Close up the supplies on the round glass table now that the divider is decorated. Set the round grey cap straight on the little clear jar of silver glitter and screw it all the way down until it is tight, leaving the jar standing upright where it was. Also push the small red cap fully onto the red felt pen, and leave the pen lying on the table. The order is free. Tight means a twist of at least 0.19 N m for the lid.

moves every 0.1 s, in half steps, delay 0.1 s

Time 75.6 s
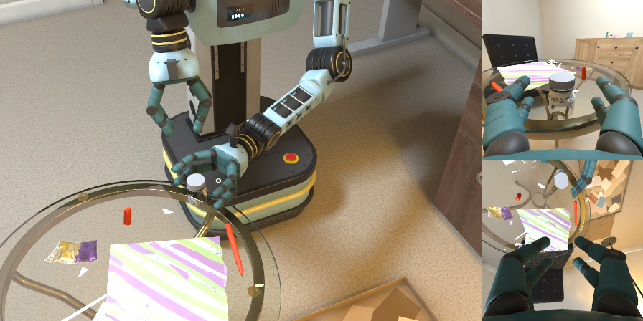C544 R473676455511593465599493512035t519474631i519525631m481526631r481475631e416631532 L476730470438500422422500562103t519560632i519441632m481441632r481560632e555727575

R509590543534470516500
R509590543534470516500
R509590538532472517500e523526463
R507584535528476514500
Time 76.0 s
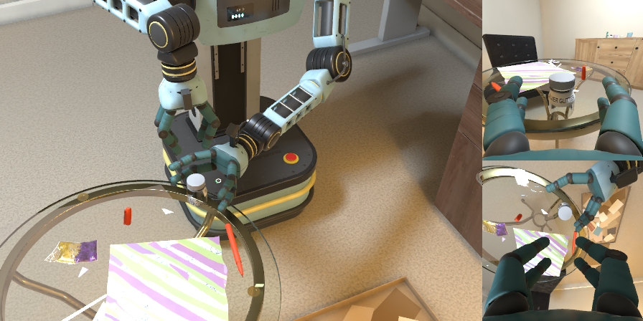C544 R474693463506599486596498529036t519474631i519526631m481526631r481474631e418634528 L476729470438500422422500562112t519566631i519434631m481434631r481566631e555727575

R506578528525480512500
R504576520515486508500
R503576514
R500572509
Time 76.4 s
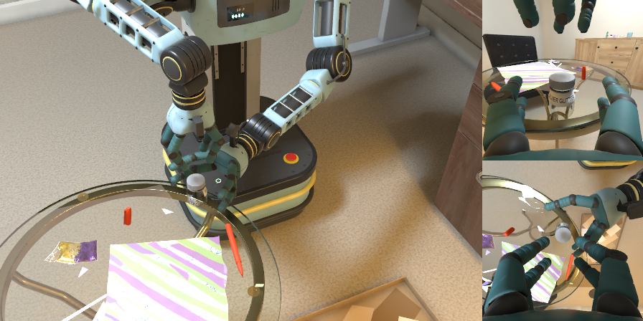C544 R475707467500600499592501539036t519474631i519526631m481526631r481474631e422638522 L476730470438500422422500562112t519566631i519434631m481434631r481566631e555727575

R501564506
R499550503
R501538502
R501530502
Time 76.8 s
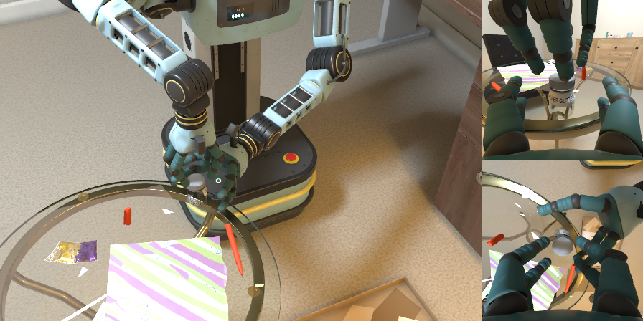C544 R475718468499600500592501540036t519474631i519526631m481526631r481474631e423640520 L476730470438500422422500562112t519566631i519434631m481434631r481566631e555727575

R501526502
R501518502
hold
hold
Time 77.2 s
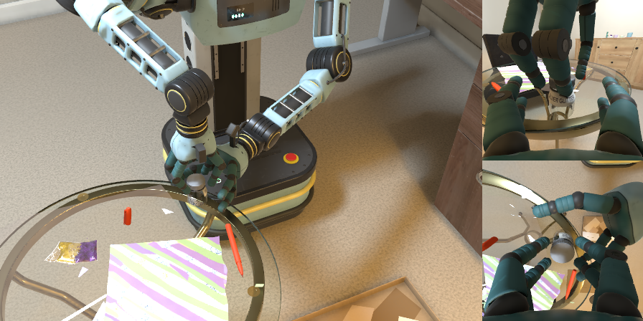C544 R475723468500600500592500540036t519474631i519526631m481526631r481474631e423642519 L476730470438500422422500562112t519566631i519434631m481434631r481566631e555727575

hold
Lm500502500r500500499
Lm500506501r500495501
Lm500516504r500484504
Lm500516504r500484504
Lm500516503r500484503
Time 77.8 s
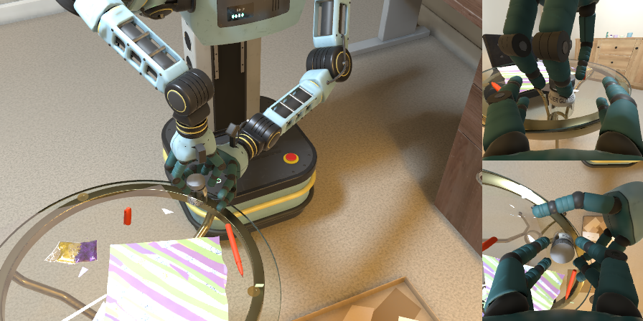C544 R475723468500600500592500540036t519474631i519526631m481526631r481474631e423642519 L476730470438500422422500562112t519566631i519434631m481439632r481561632e555727575

Lm500516502r500484502
Lm500516501r500484501
Lm500516500r500484500
Lm500516499r500484499
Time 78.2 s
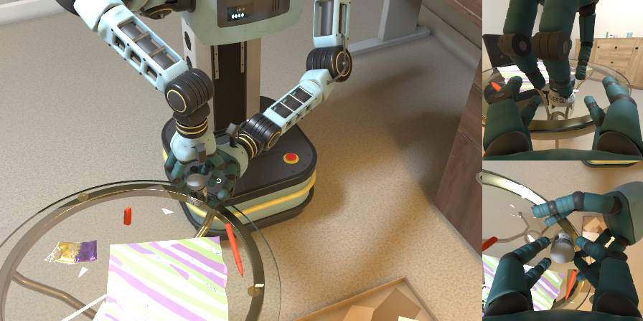C544 R475723468500600500592500540036t519474631i519526631m481526631r481474631e423642519 L476730470438500422422500562112t519566631i519434631m481458635r481542636e555727575

Lm500516498r500484498
Lm500516498r500484498
Lm500515497r500485497
Lm500515496r500485496
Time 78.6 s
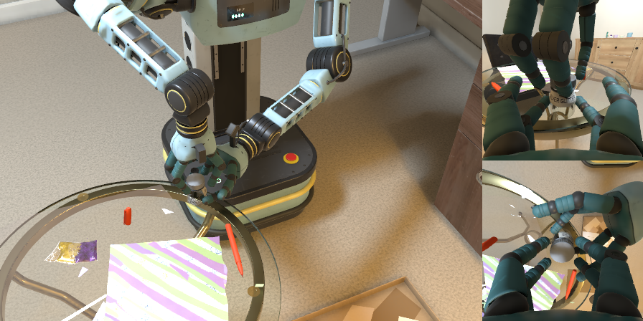C544 R475723468500600500592500540036t519474631i519526631m481526631r481474631e423642519 L476729470438500422422500562112t519566631i519434631m481474635r481527635e555727575

Rt500505500i500495500m500495500r500505500
R501500502 Lr500485497
Rt500505500i500495500m500495500r500505500 Lm500515497
Rt500505500i500495500m500495500r500505500
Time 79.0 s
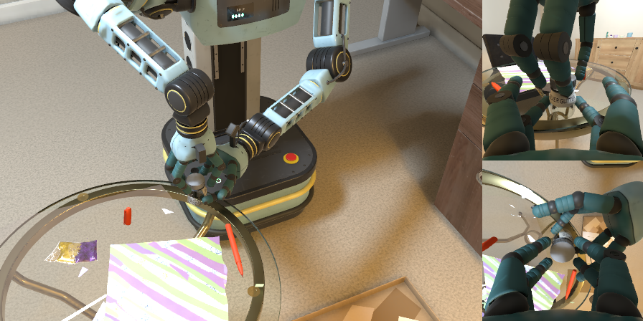C544 R475723468500600500592500540030t519477631i519523631m481523631r481477631e423642519 L476729470438500422422500562112t519566631i519434631m481474634r481526634e555727575

Rt500505500i500495500m500495500r500505500
Rt500505500i500495500m500495500r500505500
Rt500501500i500495500m500495500r500505500
Ri500500499m500495500r500505500
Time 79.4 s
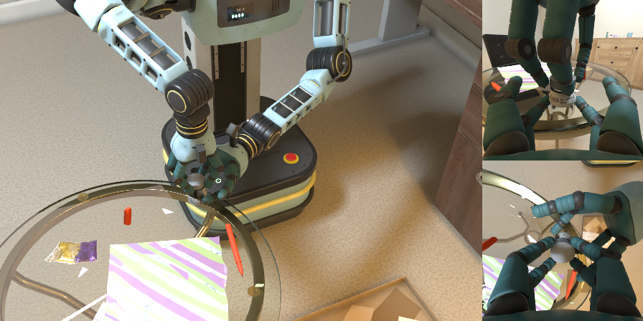C544 R475723468500600500592500540021t519482631i519519631m481518631r481482631e423642519 L476729470438500422422500562112t519566631i519434631m481474635r481526635e555727575

Rt500499500m500495500r500505500
Rt500507498i500490497m500492497r500508497
Rt500517493i500476490m500480490r500521490
Rt500521491i500470486m500474486r500526486
hold
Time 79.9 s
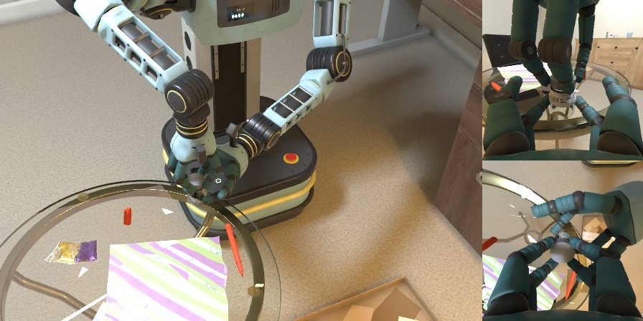C544 R475723468500600500592500540017t519483631i519517631m481513631r481486631e423642519 L476729470438500422422500562112t519566631i519434631m481474635r481526635e555727575

hold
Rm500479489
Ri500472486
hold
R501500502
R501502502
R501504502500504500500
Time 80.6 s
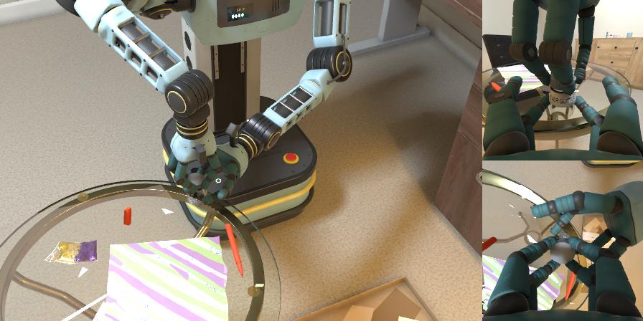C544 R475723468500600500592500540015t520485630i519516631m481511630r481489630e423642519 L476729470438500422422500562112t519566631i519434631m481473635r481526635e555727575

R501506502500510500500
R499506503500520500500t499519491i500470484m500477487r500523487
R499508503500528500500t499521490i500467481m500474485r500526485e501504497
R499508503500534500500t498523488i500464478m500471482r500529482e501504497
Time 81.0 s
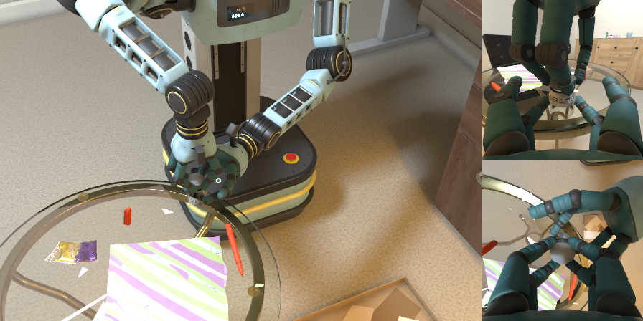C544 R475723468500600500594500533015t520485630i519516630m481511630r481489629e424642518 L476729470437500422422500563112t519566631i519434631m481473635r481525635e555727575

R501506502500536500500t498524487i500463477m500469480r500530480
R501506502500534500500t498524488i500465478m500469479r500531479
R501506502500528500500
R499506503500520500500
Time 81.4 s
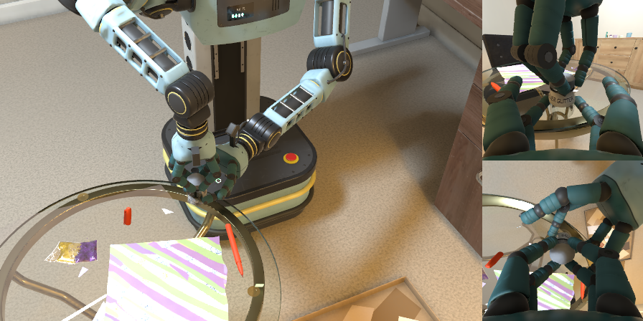C544 R475724468500600500599500514013t520486630i519515630m481510629r481490629e424642518 L476729470437500422422500563112t519566631i519434631m481473635r481525635e555726575

hold
hold
hold
R499500503t499518491i500472485m500476486r500524486 Lm500512498r500490498
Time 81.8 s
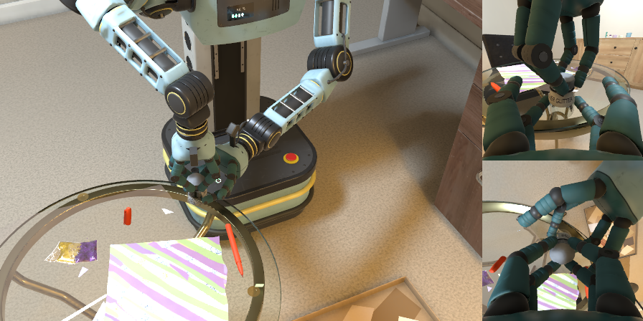C544 R475724468500600500600500508013t520486630i519515630m481510629r481490629e424641518 L476729470437500422422500563112t519566631i519434631m481473635r481525635e555726575

R499496503t500506497i500490496m500491496r500508496 Lm500504499r500496499
Rt500499500i500501500m500501500r500499500 Lm500499500r500501500
Rt499497500i500503500m500503500r500497500 Lm500496499r500503499
Rt499496500i500504500m500504500r500496500 Lm500495499r500504499
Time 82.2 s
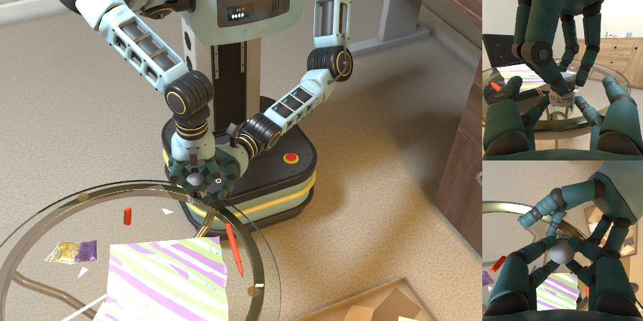C544 R475723468500600500600500508018t521483630i519517630m481512630r481487629e424641519 L476729470437500422422500563112t519566631i519434631m481472635r481527635e555726575

R501498502t499489501i500510500m500514501r500487501 Lm500478496r500524496
Rt499488501i500511500m500517501r500484501 Lm500470496r500535494
Rt498490501i500508500m500514501r500485501 Lm500465496r500536496
Rt499498501i500503501m500506501r500494501 Lm500477498r500523498
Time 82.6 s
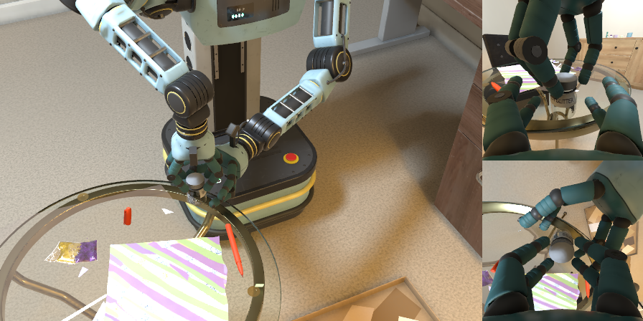C544 R475723468500600500600500508038t519472631i519527631m481525630r481476630e424641519 L476730470438500422422500562112t519566631i519434631m481451632r481551632e555727575

Ri500500501m500500501r500499501 Lr500510500
Rt500503500
Ri500499500m500499500
Rr500501500 Lm500501500
Lr500499500
hold
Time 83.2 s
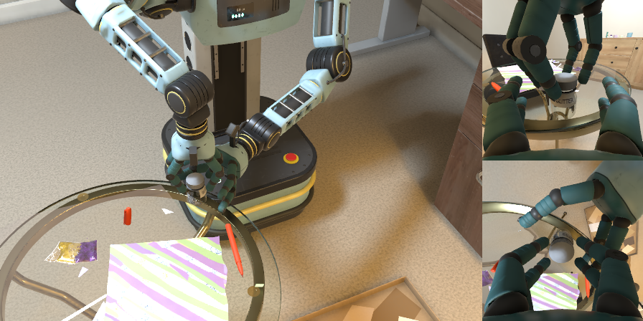C544 R475723468500600500600500508038t519473631i519527631m481527631r481473631e424641519 L476729470438500422422500562112t519566631i519434631m481434631r481566631e555727575

R501496502 L503498505t500494500i500506500m500506500r500493500
R501478502 L518494520502502499500t500488500i500513500m500512500r500487500
R501460502 L533488539504504495500t500488500m500512500r500488500
R500446500495500498500 L546482555506504494500t500488500i500511500m500511500r500488500
R499446494487500498500 L548478560507504496500t500488500i500511500m500511500r500488500
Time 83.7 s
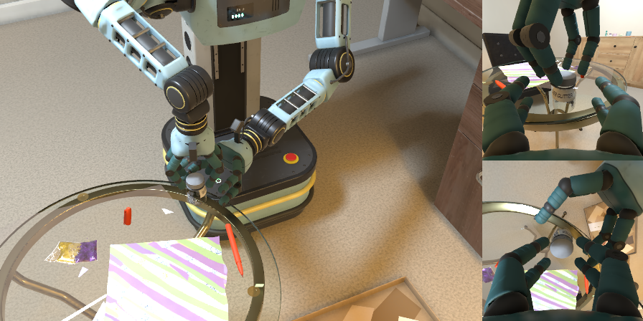C544 R475719468500600500600500508038t519473631i519527631m481527631r481473631e424640519 L479729473437502423423500563093t519554631i519445631m481445631r481555631e557729578

R497448486477500494500 L546476552513504502500t500488500i500512500m500511500r500488500
R497450477468500492500 L541472542519504510500t500488500i500512500m500511500r500488500
R497448474461500491500e463488532 L536468533527502517500t500488500i500511500m500511500r500488500
R496448472459500491500 L533466528533502523500t500488500i500512500m500511500r500488500
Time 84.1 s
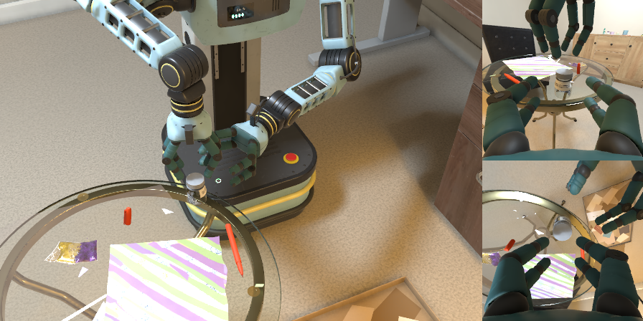C544 R474710464503599486600498508038t519473631i519527631m481527631r481473631e420637524 L487725482435508424424493565066t519540631i519458631m481457631r481541631e564734586

R497450474459500491500 L534464525537500526500t500488500i500512500m500512500r500488500
R497454474463500490500 L535462522538500527500t500488500i500512500m500512500r500488500
R498462479468500492500 L534460520538500527500t500489500i500512500m500512500r500488500
R500468484474500494500 L534462520538500527500t500495500i500511500m500512500r500493500
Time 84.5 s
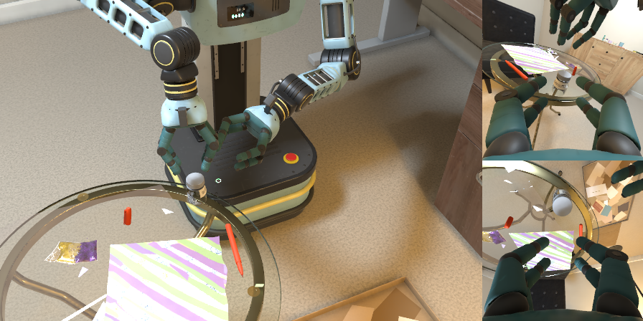C544 R474702459509592463599494509038t519473631i519527631m481527631r481473631e414635529 L493719486433514427427468560038t519525631i519471631m481470631r481528631e565736589

R500480491 L531462520535500527500t500496500i500506500m500506500r500494500
R501488497492500498500 L529464521534500525500i500505500m500505500r500496500
L526470518530500522500t500495498i500506498m500505498r500493498
L521476514524500519500t500499500i500502500m500502500r500498500
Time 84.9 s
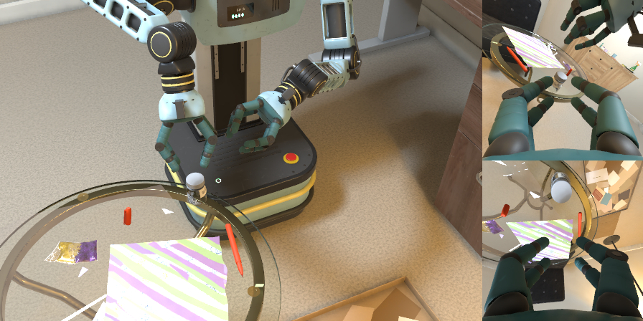C544 R474699457511588455599492509038t519473631i519527631m481527631r481473631e412634532 L498713489431519430434445551024t519520631i519479631m481479631r481521631e565736590

L514484509515500510500m500501500
Lt500502501
hold
hold
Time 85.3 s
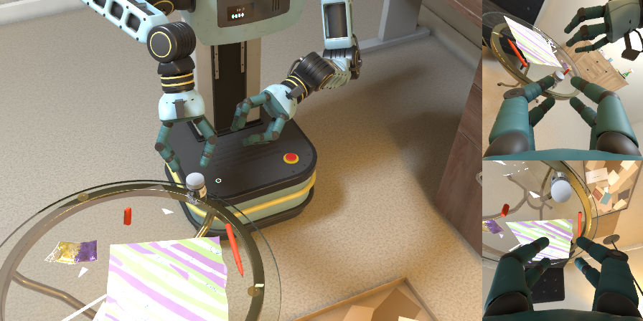C544 R474699457511588455599492509038t519473631i519527631m481527631r481473631e411634532 L500710491430520432438436545022t519519631i519481631m481480631r481519631e565736590

hold
R503498501499500494500
R504492498500504479500e480510506
R505482493502510453500e463522515
R509466484503518426500e441538525
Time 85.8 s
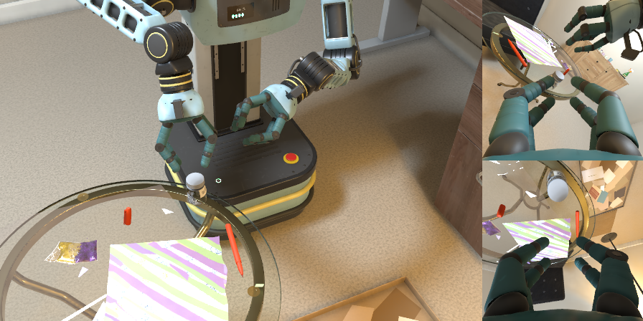C544 R474698456517587454599485508038t519473631i519527631m481527631r481473631e410635532 L500710491430520432438436546023t519519631i519480631m481480631r481519631e565736590

R513444473501526397500e424560532
R510416460497534372500e415584537
R497388445495544348500e416612534
R473370428496554332500e426638526
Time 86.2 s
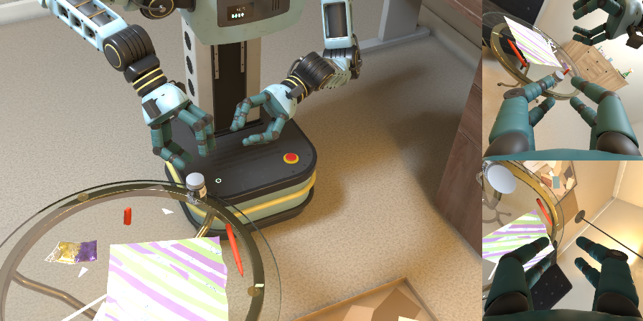C544 R477687451558563449571430494038t519473631i519527631m481527631r481473631e399644537 L500710491429520432438436546023t519519631i519480631m481480631r481519631e565736590

R440376414502564322500e444662514
R416408407511572319500e471676493
R414464408526576325500e506680474
R438530415546574341500e538672457
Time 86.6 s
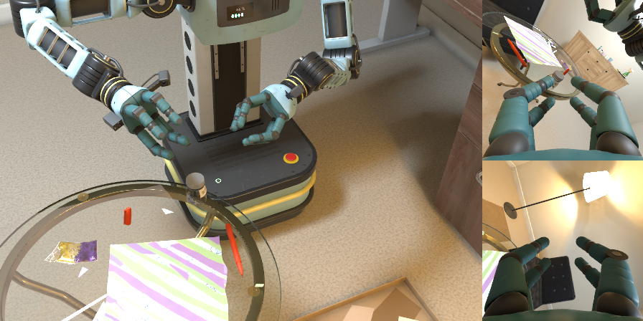C544 R467666435564494423470406482038t519473631i519527631m481527631r481473631e388668541 L500710491430521432438437546023t519519631i519480631m481480631r481519631e566736590

R491590432564564361500e571654437
R554628462578550387500e594628429
R611638495581534413500e606598427
R646626526579518439500e609570432
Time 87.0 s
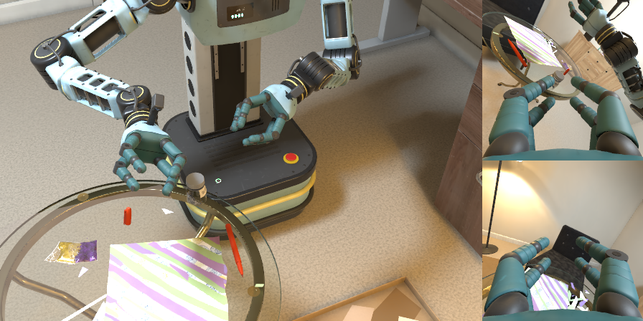C544 R465681423522494403408467481038t519473631i519527631m481527631r481473631e397695532 L500710490430521432438436545023t519519631i519480631m481480631r481519631e565736590

R653604547570508462500e601542439
R634574555558500478500e584524453
R599548549542496489500e560512468
R558524532525496496500e535506481
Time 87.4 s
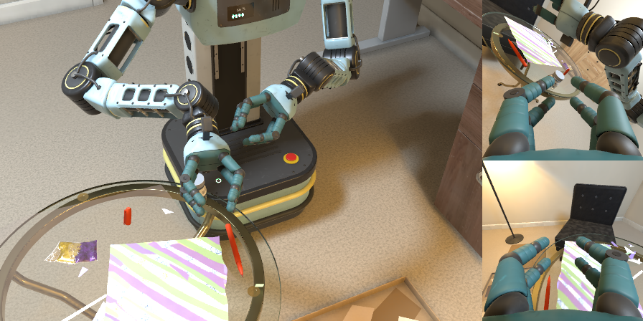C544 R489699431519528406402497479038t519473631i519527631m481527631r481473631e414704521 L500710491430520432438436545023t519519631i519480631m481480631r481519631e565736590

hold
hold
R501498502
hold
hold
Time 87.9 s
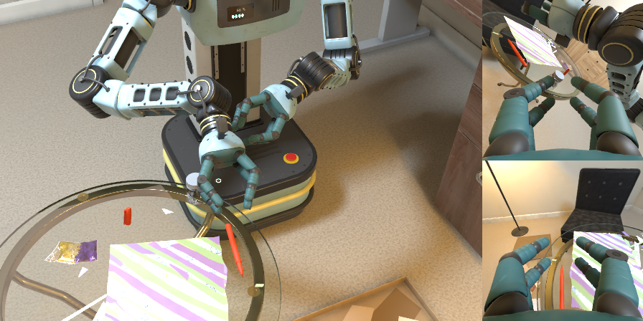C544 R494702433521535409402500478038t519473631i519527631m481527631r481473631e419705519 L500710491430520432438436546023t519519631i519480631m481480631r481519631e565736590

R501522502505500502500t500505500i500495500m500495500r500505500 L507494505508500511500
R503548501513500502500 L512490509517498523500
R504576498521498505500t500505500i500495500m500495500r500505500 L517486514526496531500
R505588497523498506500t500504500i500495500m500495500r500505500 L517486516528494535500e476510520
R504586495522500506500t500506498i500490497m500491497r500509497 L519486515529494537500
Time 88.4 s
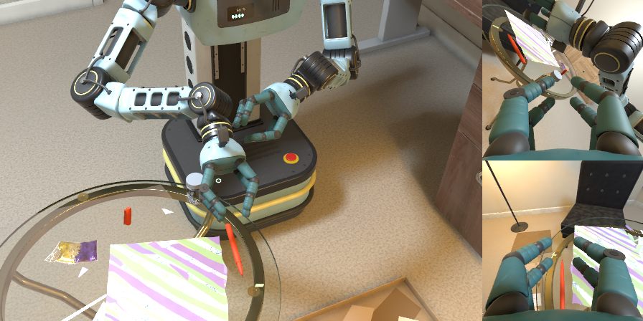C544 R495708433521540411403500478029t519478631i519523631m481523631r481477631e420706519 L502709492428519433444427539023t519519631i519480631m481480631r481519631e565737591

R505574493519500506500t500502500i500498500m500498500r500502500 L519486515530494538500
R507558487514500504500t500506498i500491497m500491497r500509497e516506496 L519486515532494537500
R505544484t500498501i500502501m500502501r500498501 L517486516531494536500
R503526489m500502501 L520484516531494536500
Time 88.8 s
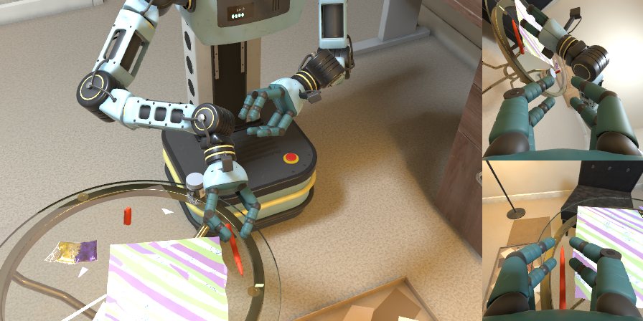C544 R496723432519551417403500477018t519482630i519517630m481517630r481483630e422709519 L505707494427515433462410523023t519519631i519480631m481480631r481519631e561738594

L518486517529496537500
Ri500503501 L519484515529496537500
L519484515529494537500
R500498500 L519484515531494536500e469504514
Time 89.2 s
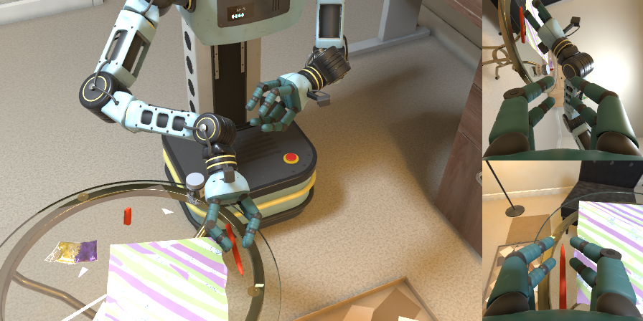C544 R496726430519552417403500477022t519480631i519519631m481519631r481481631e423709519 L508704497426511433482402504023t519519631i519480631m481480631r481519631e557740597

L517484514529494537500e471504513
L512484509528496535500e486502508
L507484505526496531500e503500501
L494488494520496524500e502498492
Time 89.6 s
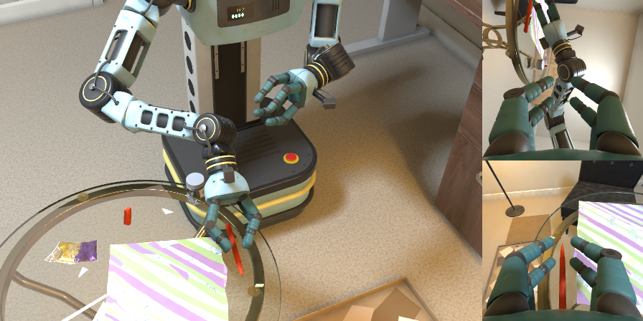C544 R496726430519552417403500477023t519480631i519519631m481519631r481481631e424709519 L511702498427506432504401486023t519519631i519480631m481480631r481519631e553740599

L483494486512498514500e493496488
L483498486
L492500493501500502500
hold
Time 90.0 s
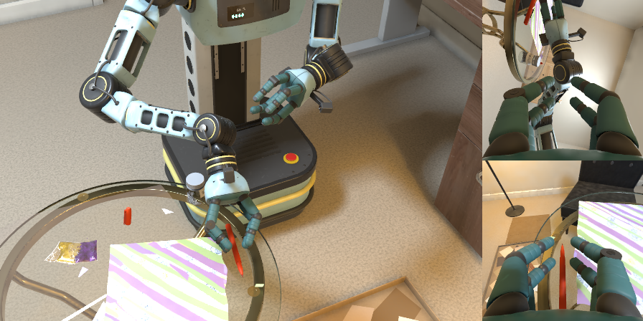C544 R496726430519552417403500477023t519480631i519519631m481519631r481481631e424709519 L509700497427505432515404477023t519519631i519480631m481480631r481519631e553740598

hold
hold
R499510503502500499500
R500522504
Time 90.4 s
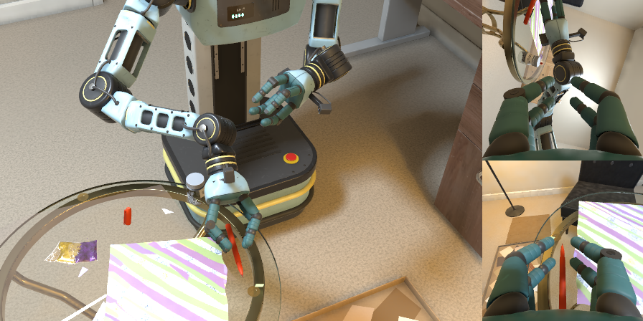C544 R496726430519552417403500477023t519480631i519519631m481519631r481481631e424709519 L509700496427505432515404477023t519519631i519480631m481480631r481519631e552740598

R502528504
R502524504
R501520502
R501516502
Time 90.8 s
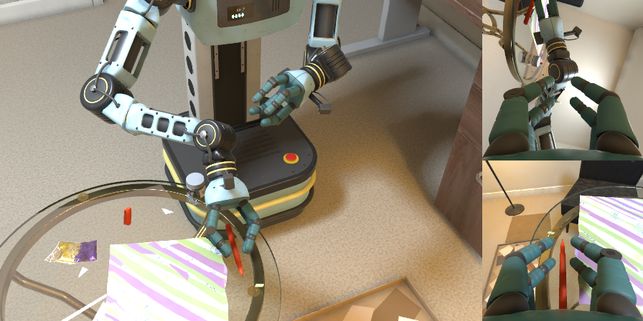C544 R496731430519553418403500477023t519480631i519519631m481519631r481481631e424710520 L509700496427505432515404477023t519519631i519480631m481480631r481519631e552740598

R501512502
hold
hold
hold
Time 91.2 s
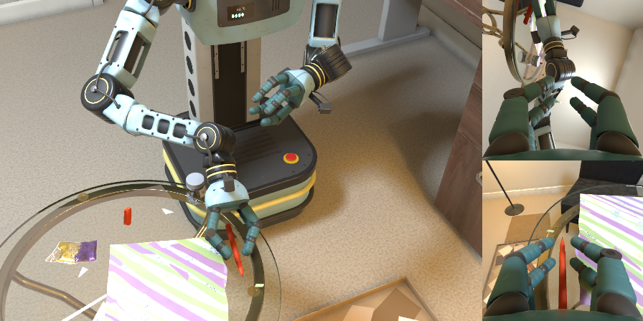C544 R496732430519553417403500477023t519480631i519519631m481519631r481481631e424711520 L509700496427505432515404477023t519519631i519480631m481480631r481519631e552740598

Rt500501500i500499500
Rt500505500i500495500m500496500r500504500
hold
Rt500505500i500495500
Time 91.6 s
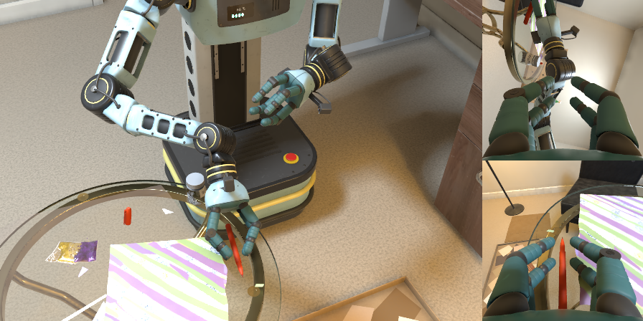C544 R496732430519553417403500477016t519484631i519516631m481519631r481483631e424711520 L509700496427505432515404477023t519519631i519480631m481480631r481519631e552740598

Rt500505500i500495500m500495500r500504500
Rt500505500i500495500m500495500r500504500
Rt500505500i500495500m500495500r500504500
Rt500505500i500495500m500494500r500504500
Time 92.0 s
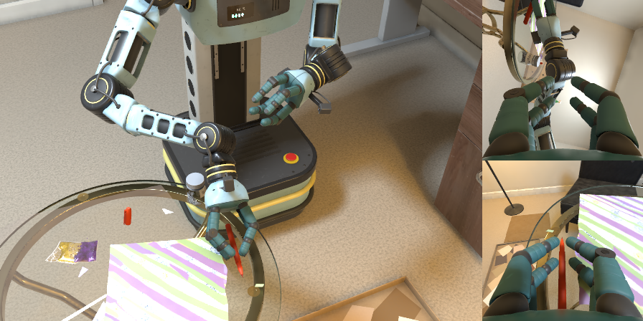C544 R496732430519553417403500477007t519489631i519512631m481517631r481486631e424711520 L509700496427505432515404477023t519519631i519480631m481480631r481519631e552740598

Rt500505500i500495500m500494499r500504500
Rt500505500i500495500m500493499r500504500
Ri500496500m500493499r500504500
Rr500502501
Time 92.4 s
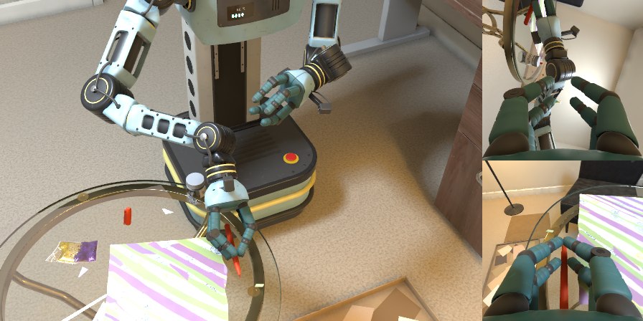C544 R496732430519553417403500477000t519494631i519508632m481515632r481490631e424711520 L509700496427505432515404477023t519519631i519480631m481480631r481519631e552740598

Rt500503498i500495497m500494497r500504498
Rt500504498i500494497m500494497
hold
Rr500504498
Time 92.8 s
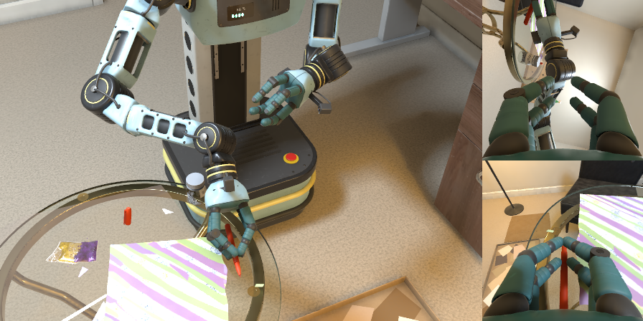C544 R496732430519553417403500477000t519494631i519507631m481514631r481491631e424711520 L509700496427505432515404477023t519519631i519480631m481480631r481519631e552740598

hold
R502502504 L496498497
R502494504t500503499i500495498 L487500489e514496488
R501486502 L479500482e519494481
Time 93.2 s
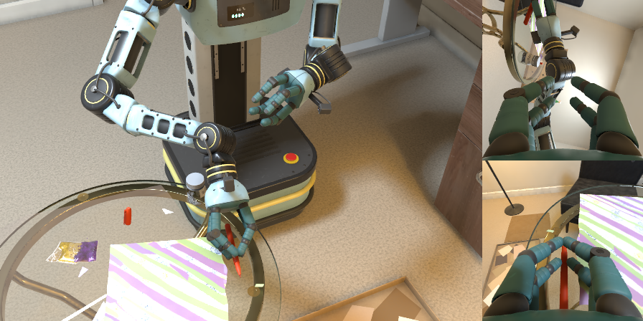C544 R496732430519553417403500477000t519494631i519507631m481514631r481491630e424711520 L509700496427505432515404477023t519519631i519480631m481480631r481519631e552740597

R501478502502500499500 L475502479e515492481
R501470502503500496500 L480498484
R499464503508498489500t500502498
R499460503515494481500i500496497 L496498497500498500500
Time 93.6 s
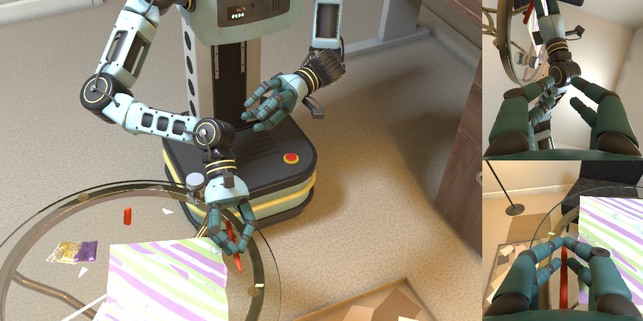C544 R496729430520554418403502477000t519494631i519507631m481514631r481491631e424710520 L505701492427505432515404477023t519519631i519480631m481480631r481519631e554739594

R499456512521492475500i500496498
R501454522524490469500
R501456536528490467500e468480504
R501462545527490465500e464482508
